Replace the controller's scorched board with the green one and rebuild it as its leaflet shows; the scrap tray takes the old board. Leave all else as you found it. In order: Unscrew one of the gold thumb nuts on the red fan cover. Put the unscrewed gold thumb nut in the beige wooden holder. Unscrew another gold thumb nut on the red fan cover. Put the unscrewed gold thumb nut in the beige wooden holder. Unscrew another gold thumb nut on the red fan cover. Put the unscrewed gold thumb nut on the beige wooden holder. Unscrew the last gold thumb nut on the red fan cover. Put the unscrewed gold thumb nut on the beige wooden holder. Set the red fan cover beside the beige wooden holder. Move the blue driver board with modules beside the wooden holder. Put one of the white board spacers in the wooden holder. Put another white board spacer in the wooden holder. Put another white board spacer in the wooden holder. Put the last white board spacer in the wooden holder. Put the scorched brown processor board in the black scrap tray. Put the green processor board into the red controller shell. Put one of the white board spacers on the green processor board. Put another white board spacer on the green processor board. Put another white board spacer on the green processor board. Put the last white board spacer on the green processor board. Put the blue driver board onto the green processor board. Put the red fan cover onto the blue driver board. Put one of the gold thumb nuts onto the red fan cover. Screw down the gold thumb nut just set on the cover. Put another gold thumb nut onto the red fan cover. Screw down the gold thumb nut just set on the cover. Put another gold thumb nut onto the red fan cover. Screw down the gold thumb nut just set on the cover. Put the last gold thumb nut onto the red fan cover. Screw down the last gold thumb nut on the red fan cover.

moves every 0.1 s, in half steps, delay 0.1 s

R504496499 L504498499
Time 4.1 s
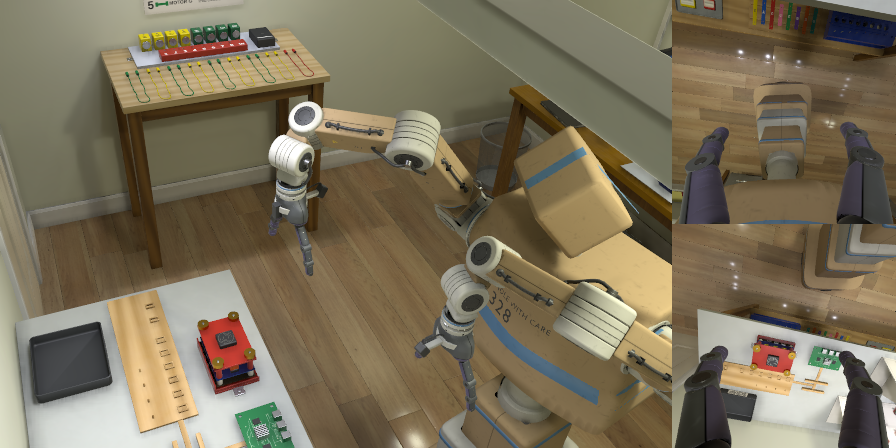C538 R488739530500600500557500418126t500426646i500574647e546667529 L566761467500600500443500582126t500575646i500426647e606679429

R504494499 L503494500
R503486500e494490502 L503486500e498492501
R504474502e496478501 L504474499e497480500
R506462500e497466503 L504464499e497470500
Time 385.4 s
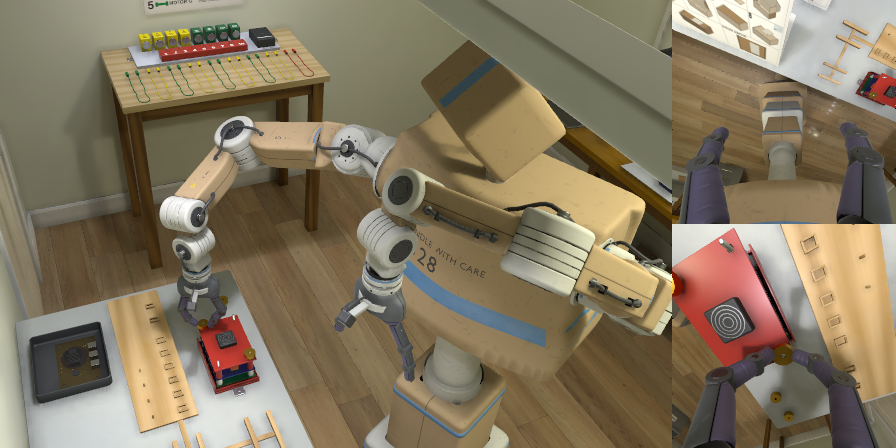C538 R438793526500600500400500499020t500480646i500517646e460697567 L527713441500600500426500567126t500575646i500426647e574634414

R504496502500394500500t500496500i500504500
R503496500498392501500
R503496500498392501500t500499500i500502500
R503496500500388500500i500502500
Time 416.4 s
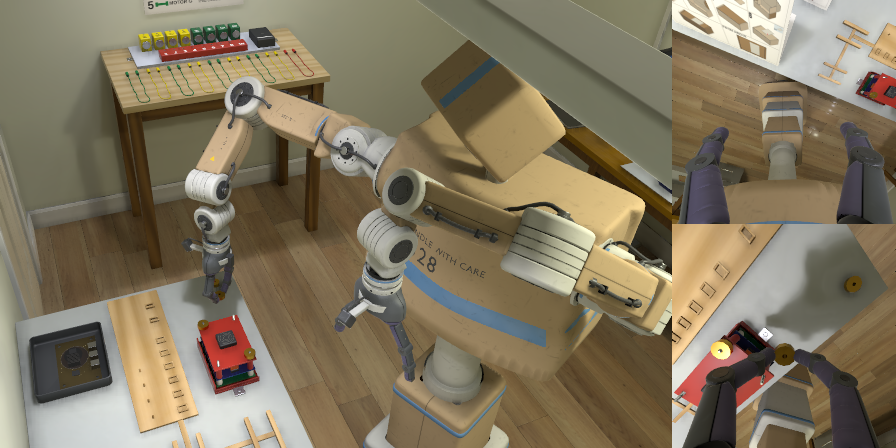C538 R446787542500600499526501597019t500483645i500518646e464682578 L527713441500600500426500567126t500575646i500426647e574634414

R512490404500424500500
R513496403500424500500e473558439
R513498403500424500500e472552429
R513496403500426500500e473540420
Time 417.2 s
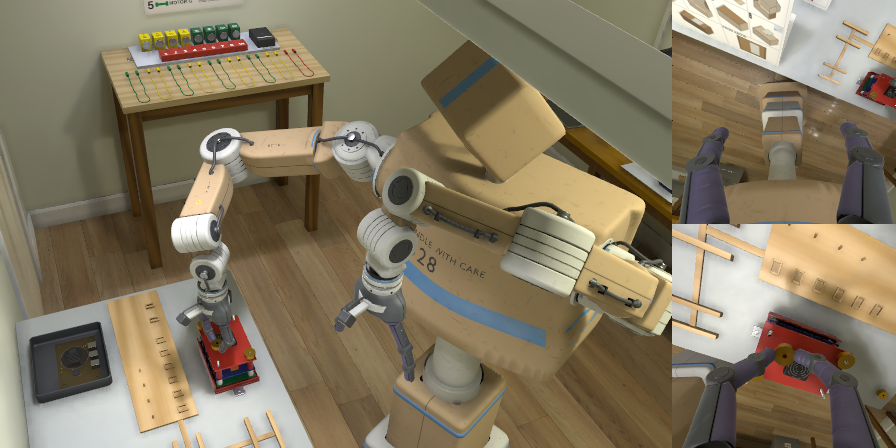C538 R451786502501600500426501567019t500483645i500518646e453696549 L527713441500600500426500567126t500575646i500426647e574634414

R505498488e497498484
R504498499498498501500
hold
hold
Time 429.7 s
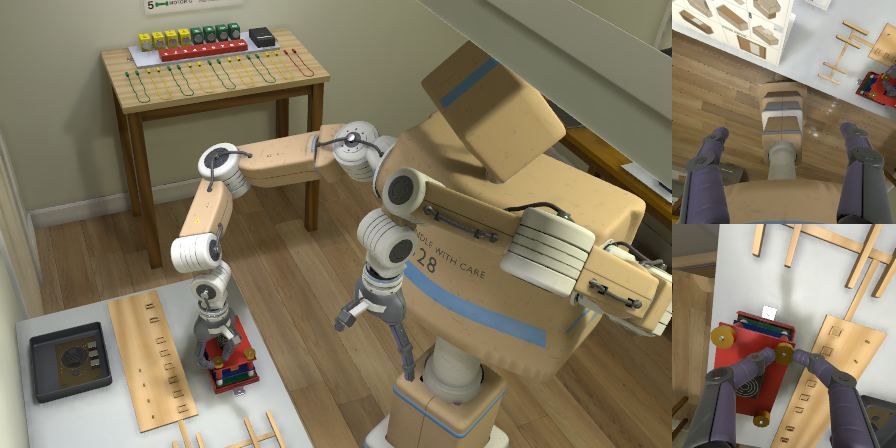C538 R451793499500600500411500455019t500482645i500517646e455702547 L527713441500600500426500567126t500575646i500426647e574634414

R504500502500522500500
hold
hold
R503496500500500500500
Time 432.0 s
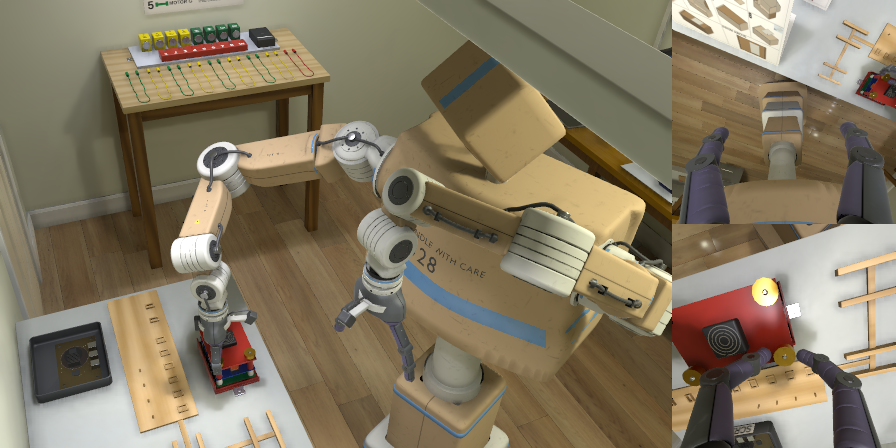C538 R451793499501600500532500405030t500477645i500523647e454700546 L527713441500600500426500567126t500575646i500426647e574634414

R503496500500390500500
R504496502500392500500
R503496500498390501500
R503498500498390501500
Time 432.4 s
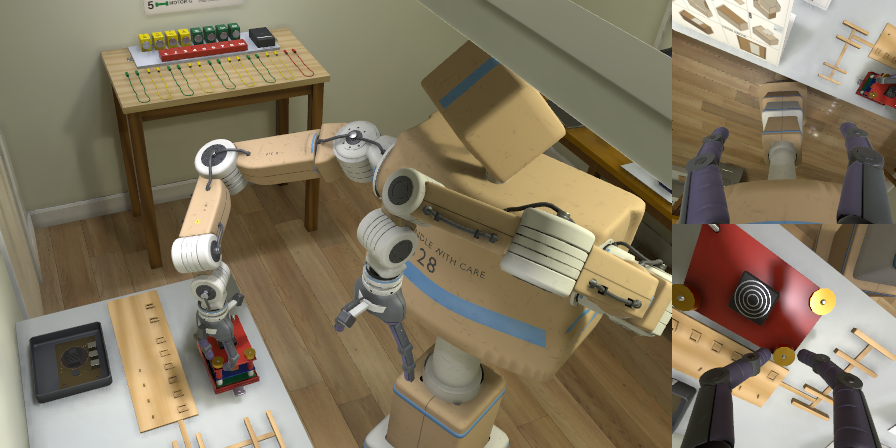C538 R451793499500600500592500460030t500477646i500523647e453698546 L527713441500600500426500567126t500575646i500426647e574634414

R503496500500392500500
R503496500501392502500e495488491
R503496500501390502500
R503496500500390500500
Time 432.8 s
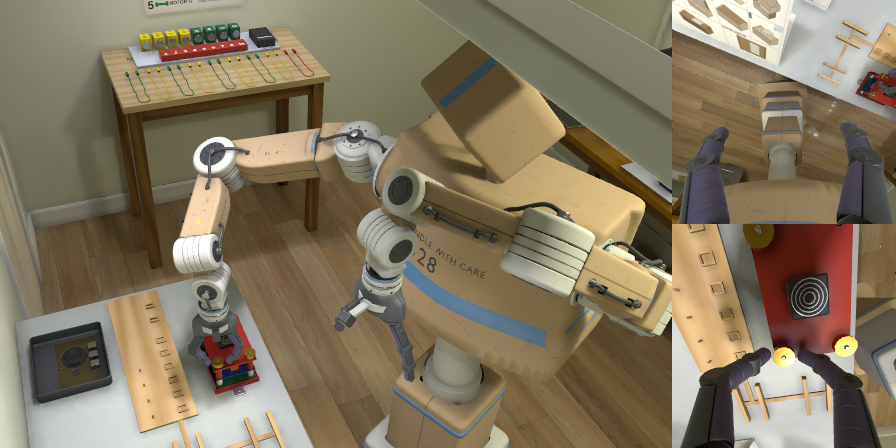C538 R451793499500600500592500540030t500477646i500523647e453696545 L527713441500600500426500567126t500575646i500426647e574634414

R504496502500390500500
R503496500500390500500
R503496500500392500500
R503498500500392500500
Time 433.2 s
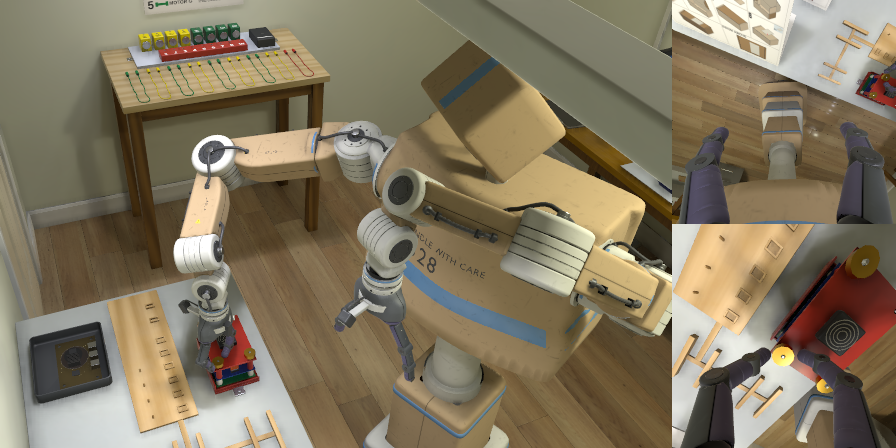C538 R451793499500600500532500595030t500477646i500523647e452695544 L527713441500600500426500567126t500575646i500426647e574634414

R503498500500392500500
R503496500500392500500e496486493
R503496500500388500500
R503496500499392498500
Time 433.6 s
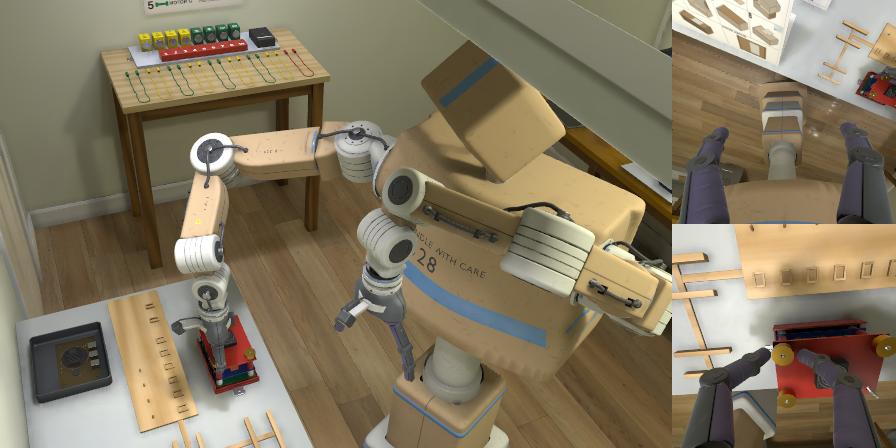C538 R451793499500600500451500587030t500477646i500523647e452693543 L527713441500600500426500567126t500575646i500426647e574634414

R503496500499400498500
R503496500498436501500
R503496500500478500500
R503496500500496500500
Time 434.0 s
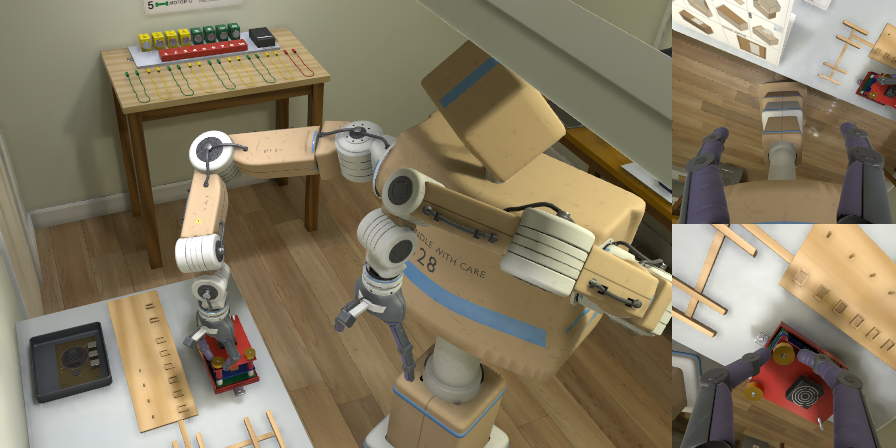C538 R451793499500600500416500554030t500477646i500523647e451692543 L527713441500600500426500567126t500575646i500426647e574634414

hold
Rt500504500i500495500
hold
Ri500495500
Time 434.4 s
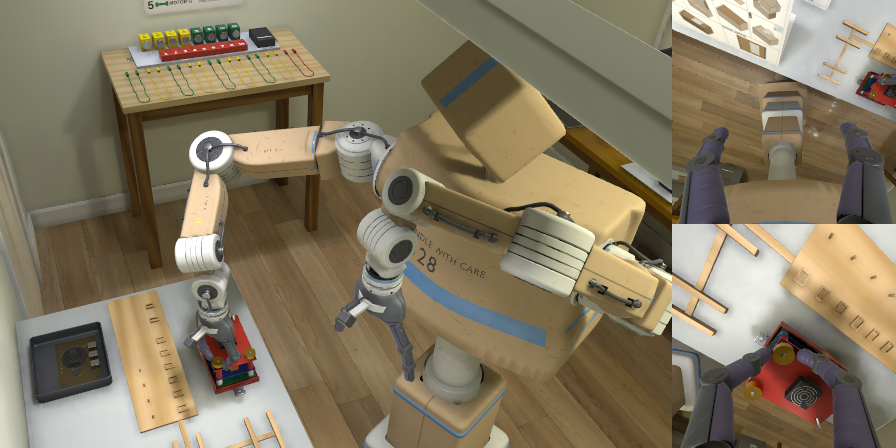C538 R451793499500600500416500554024t500479646i500520647e451692543 L527713441500600500426500567126t500575646i500426647e574634414

Rt500504500i500495500
Rt500499500i500495500
Rt500501500i500496499
Rt500506498i500490496
Rt500511496i500485493
R504498499500508500500t500511496
R503496500500546500500t500511496i500485494
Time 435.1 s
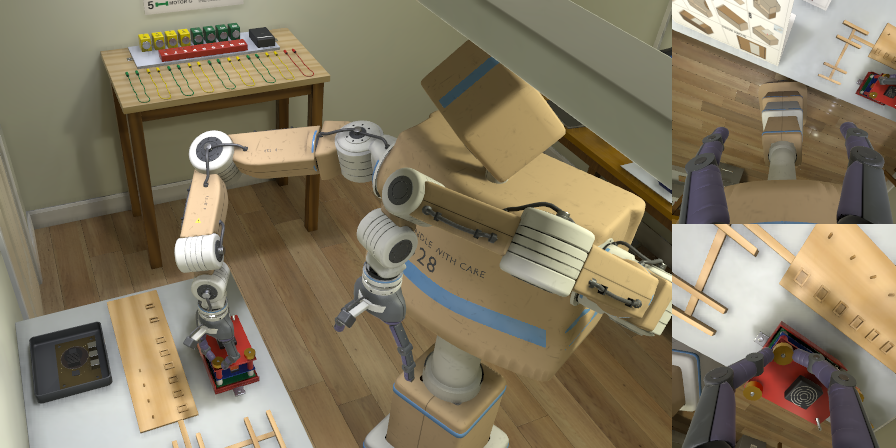C538 R451793499500600500416500555019t500481645i500517646e451692543 L527713441500600500426500567126t500575646i500426647e574634414

R503496500500588500500
R503496500501606502500i500484494
R503496500501608502500
R503496500500608500500
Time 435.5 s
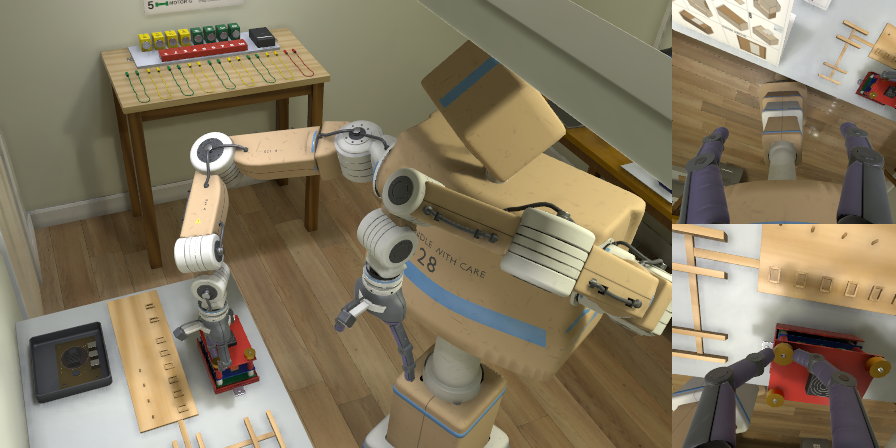C538 R451793499500600500466500594019t500481645i500517646e452694544 L527713441500600500426500567126t500575646i500426647e574634414

R503496500500610500500e500502500
R503496500500612500500
R503496500501610502500
R501496502501612502500
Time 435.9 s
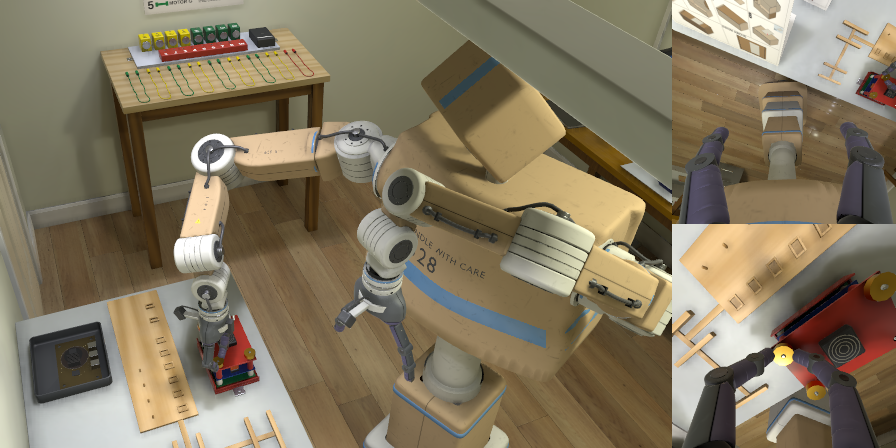C538 R451793499500600500547500588019t500481645i500517646e452695544 L527713441500600500426500567126t500575646i500426647e574634414

R501496502500612500500
R501496502500608500500
R501496502501610502500
R503496503501610502500
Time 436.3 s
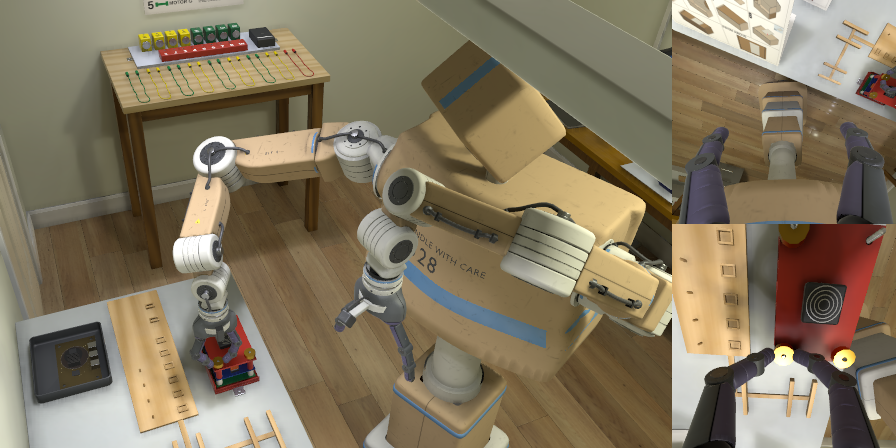C538 R451793499500600500597500525019t500482645i500517646e453697545 L527713441500600500426500567126t500575646i500426647e574634414

R503496503500612500500
R503496503500610500500e500500500
R503496503500608500500
R504496502500610500500
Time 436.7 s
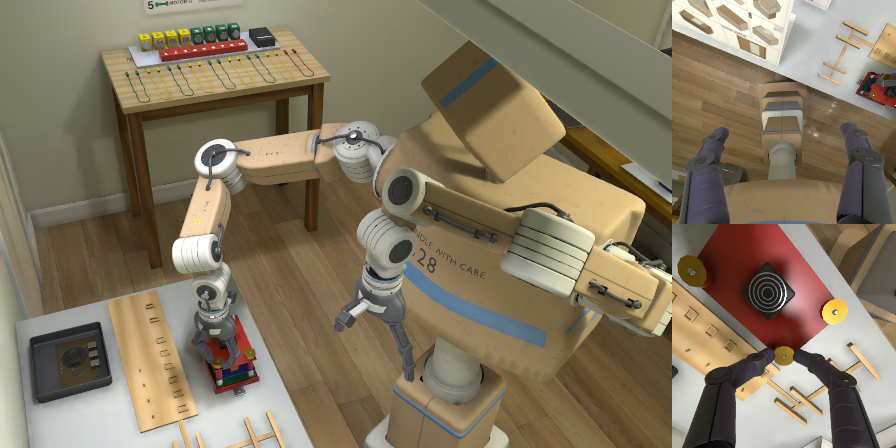C538 R451793499500600500583500444019t500482645i500517646e453698546 L527713441500600500426500567126t500575646i500426647e574634414

R504496502500610500500
R504496502500610500500
R504496502500612500500
R504496502502608499500
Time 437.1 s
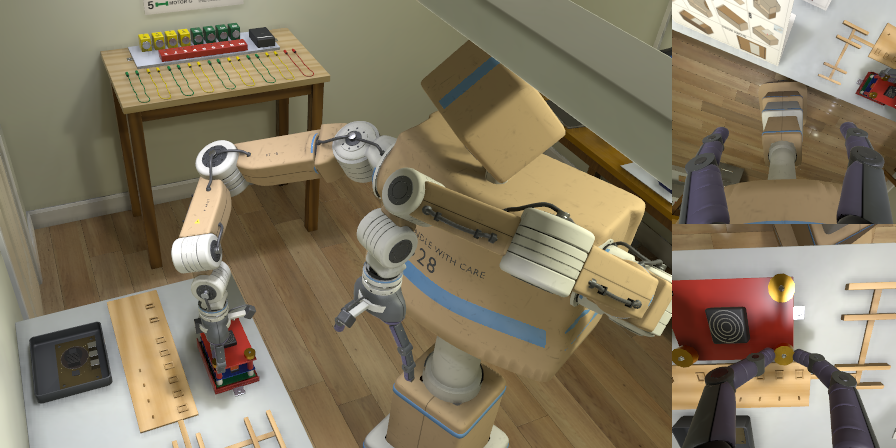C538 R451793499500600500514500401019t500482645i500517646e454700547 L527713441500600500426500567126t500575646i500426647e574634414

R504496502500610500500
R504496502500610500500
R504496502500610500500
R504496502500608500500e500502497
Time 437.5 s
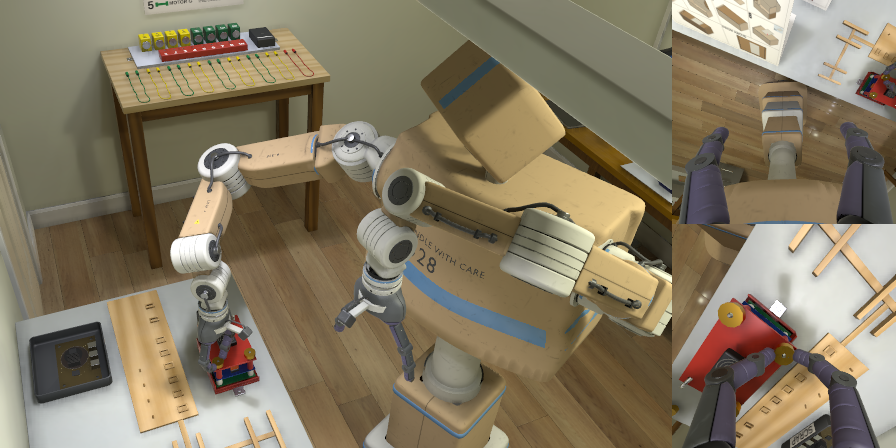C538 R451793499500600500436500423019t500482645i500517646e455703547 L527713441500600500426500567126t500575646i500426647e574634414

R504496502500602500500
R503496500500564500500
R503496500500522500500
hold
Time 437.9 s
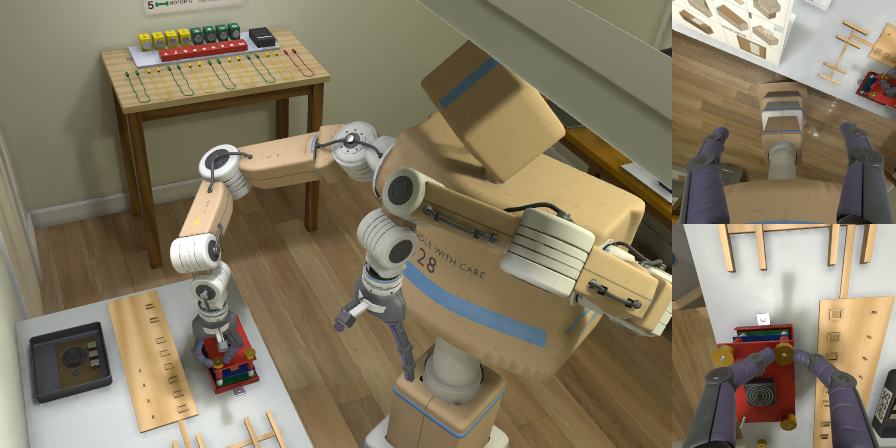C538 R451793499500600500404500472019t500482645i500517646e455703547 L527713441500600500426500567126t500575646i500426647e574634414

hold
R503494500500496500500t500507498i500488496
R503494500500486500500t500502499i500496499
R503496500500448500500t500499500i500501500
